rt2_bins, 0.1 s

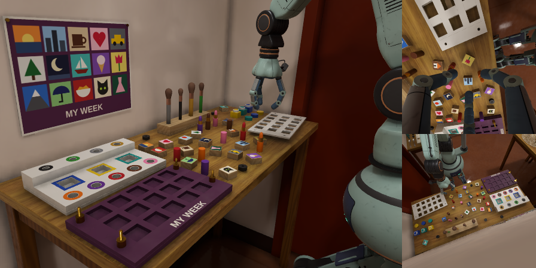R 327 -174 143, 0 -1 -100, -56 83 -1, 50, tips 0 -33 147, 29 17 146, -29 17 146. Base. Camera 116 808 370, 38 -86 -33, -91 -42 4

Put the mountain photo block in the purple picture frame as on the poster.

0 128 125 126 127 128 131 165 128 128 128 128 128 128 128 128 128 128 128 128
